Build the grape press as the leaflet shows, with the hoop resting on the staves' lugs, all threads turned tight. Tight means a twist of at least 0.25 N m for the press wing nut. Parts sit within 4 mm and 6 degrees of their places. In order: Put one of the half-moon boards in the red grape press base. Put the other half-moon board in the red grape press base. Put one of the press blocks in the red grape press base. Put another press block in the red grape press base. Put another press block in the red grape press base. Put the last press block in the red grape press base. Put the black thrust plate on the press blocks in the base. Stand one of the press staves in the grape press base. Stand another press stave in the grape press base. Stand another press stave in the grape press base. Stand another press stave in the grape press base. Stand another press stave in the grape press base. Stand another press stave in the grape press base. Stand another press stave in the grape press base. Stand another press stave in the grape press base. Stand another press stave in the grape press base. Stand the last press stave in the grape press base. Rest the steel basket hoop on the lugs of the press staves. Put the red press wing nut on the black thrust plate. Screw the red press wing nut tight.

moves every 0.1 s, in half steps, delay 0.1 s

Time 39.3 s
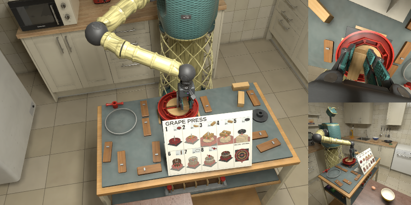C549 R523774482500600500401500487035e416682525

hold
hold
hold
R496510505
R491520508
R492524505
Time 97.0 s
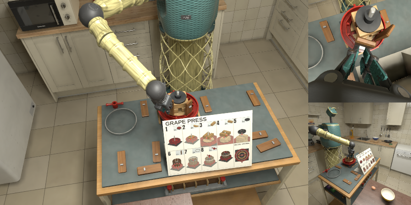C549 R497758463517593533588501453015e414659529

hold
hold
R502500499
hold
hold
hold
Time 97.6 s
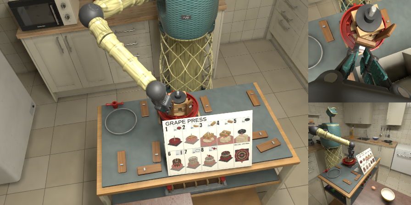C549 R497759463517593533588501453015e414660529

R506510510
R512522519501500497500
R512526519
R509522513
R504518507
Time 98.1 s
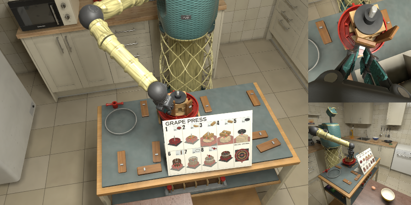C549 R499763466518593533588500453015e413662529

R503514501
R501512497
R499514498
R499516498
R500518500
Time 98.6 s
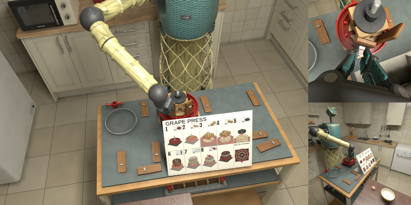C549 R499768466518593533588500453015e414664528

R501518502
R501518502
hold
R500504500
hold
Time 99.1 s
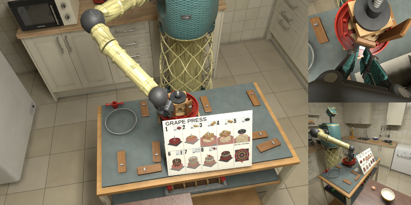C549 R499771466518592533588500453015e414666527

hold
R501502502498500501511
hold
R501502502500500500500
hold
R494488499498500501500
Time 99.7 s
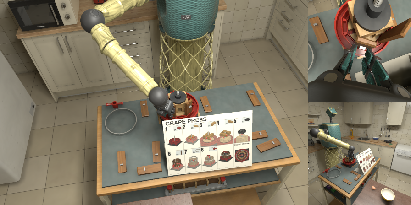C549 R499772467518593533588500453026e414666527

R482472497495498503500
R462472508487494506500
R441492526476490511500
R430510540471488514500
R434514542469488515500
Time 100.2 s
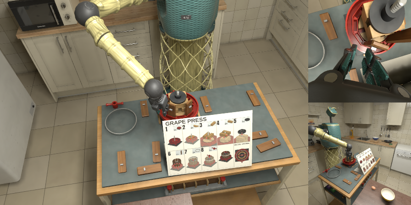C549 R489769470511597522591499458026e408659533

R445514540468488513500
R458512534468488513500e464468540
R467512530468488513500
R474510526467488512500
R480508525469488511500
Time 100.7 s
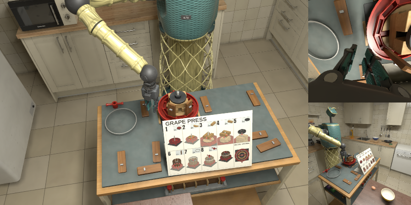C549 R476772480498600492595500469026e397650544

R482508524469488511500
R485508521468488509500
R488508522467486507500
R488508522467486507503
R490508521467488507500
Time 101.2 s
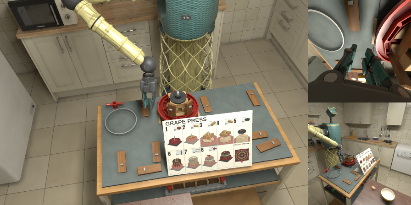C549 R471775486493592462598500480026e392647550

R491508520466488505500
R491508520464488504500
R491510523464488504500
R489510524464486504500
R488510526464486504500
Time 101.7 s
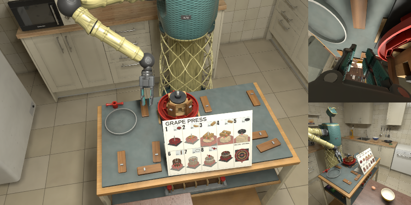C549 R469777492495575434600500492029e381659557

R490510528465488501500
R489512531465488501500
R484514534464488499500
R481518541464486499500
R477522550464486499500
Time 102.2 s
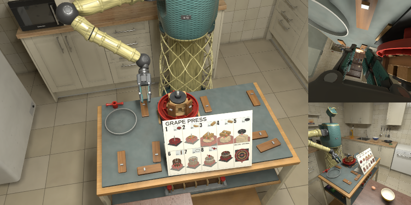C549 R466780500503550413600500504029e370677568

R478530555466488498500
R479542552469488496500
R484546539477492498500
R491542520488496500500
R499530503
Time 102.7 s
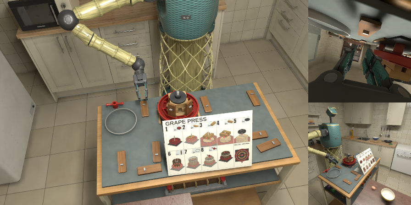C549 R461789513513526404599500513029e363694581

R502514499
R500504500
R500502500
hold
hold
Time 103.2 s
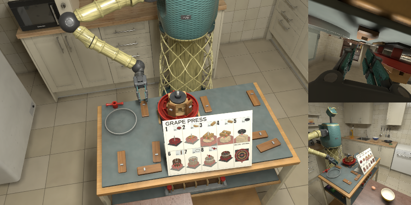C549 R461792513513525404599500514029e364697580

hold
hold
R500512500
R499526498
R501530497
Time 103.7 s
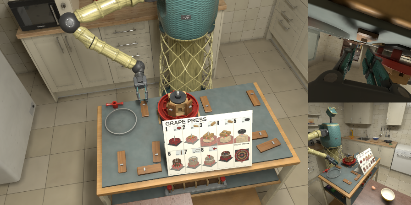C549 R461794513513525404599500514029e365698579

R502524499
R503514501
hold
hold
R500500500503500501478
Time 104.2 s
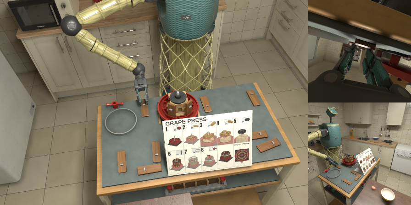C549 R461798512513525404599500514029e366701577

hold
hold
hold
hold
hold
R504480502503496501500
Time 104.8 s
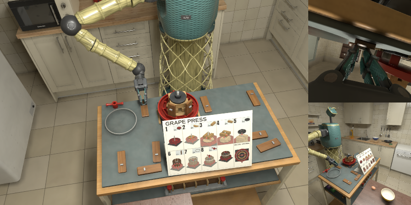C549 R461798512513526404599500514015e366700577

R506460506506488501500
R510456512508478502500
R512466516514470503500
R514472517516466506500
R514474517516464506500e479434549
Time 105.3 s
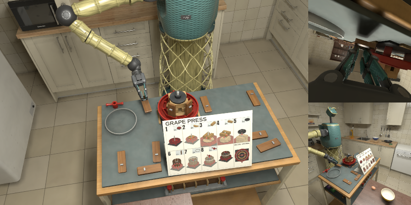C549 R463790515529535411595500531015e361690585

R515476519516464506500
R514476517515466509500
R514476517515466509500
R514476517515464509500
R514478517515464512500
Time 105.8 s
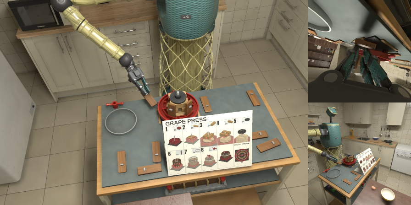C549 R467783520552549430581500559015e357674596

R514478517513464513500
R514478517511466514500
R514478517511466514500
R514476517510464515500
R514478517510464515500
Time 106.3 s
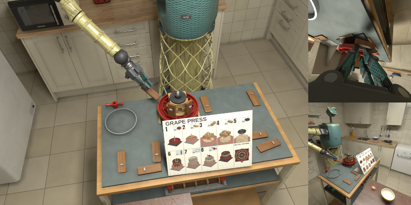C549 R470778525564562455557500582015e359660598

R515478516508464516500
R515480516508466516500e519466481
R515480516506466517500e519466481
R515480516505464516500e526464469
R517480515505464516500e528460463
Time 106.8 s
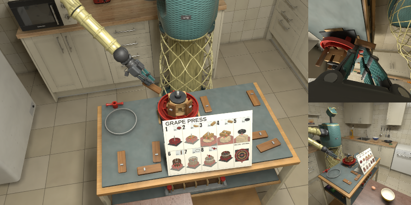C549 R473772530564574481528500596015e363649593

R519482514504466517500e532462461
R519484514502466518500e537460457
R520484516501466516500e542458454
R521486515499466517500e546458454
R522486512499466517500
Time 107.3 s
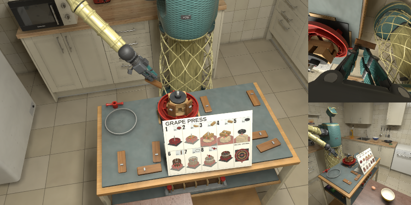C549 R478768534555584502496500600015e373637582

R522488512497464518500
R524488511496466517500
R525490510496466517500e560458450
R525492510494466516500e562460453
R525492505493466514500e566460455
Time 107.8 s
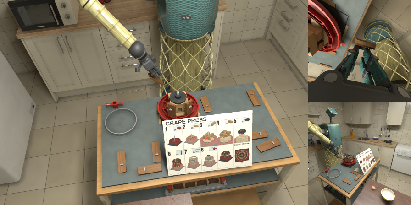C549 R484765537537592515464499593015e388625568

R524492504493466514500e567462460
R523490502491466515500e569462463
R524490501491466515500e570462465
R523490499490466514500e570464469
R522492498489466512500e569464475
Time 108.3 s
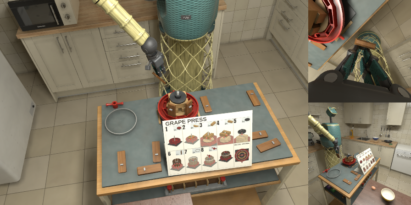C549 R490763537519597516436499577015e406615557

R522492498488466510500e570464479
R521492496488466510500e569466482
R520490494486466511500e567466486
R522490493485468510500
R521492491484468508500
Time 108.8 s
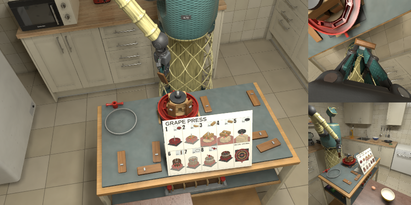C549 R496760536504600508415499552015e425605551

R521492491485466507500
R521492491484466505500e554476499
R520490490484466505500e548478500
R520492490483466504500e546478501
R521492489483466504500e539482501
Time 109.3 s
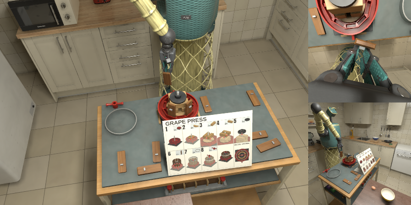C549 R501758533498600494403499523015e441597550

R521492489482466502500
R522492486482466502500
R521494484483466499500
R520498483485470498500
R514508477492482498500
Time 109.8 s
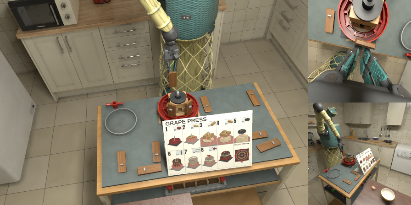C549 R507757530501598478400499491015e448595550

R507516474
R504514481
hold
hold
R500498500
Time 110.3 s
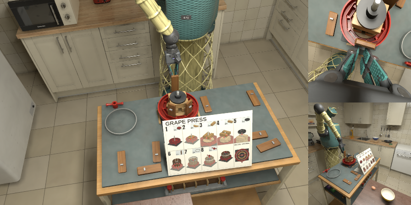C549 R508759525503597476401500486015e448598546

hold
hold
R500500500
hold
hold
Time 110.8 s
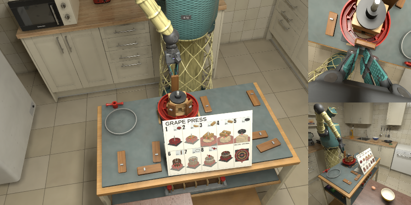C549 R508759525503597476401500486015e448598546

hold
hold
R500500500
hold
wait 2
R503510486
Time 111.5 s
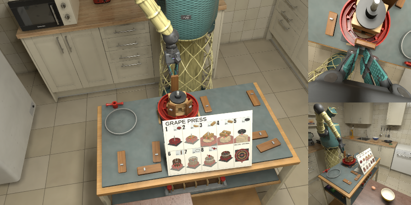C549 R508759525503597476401500486015e448599546

R503518472497502499500
R503522475
R502520485
R501518497
R500516504
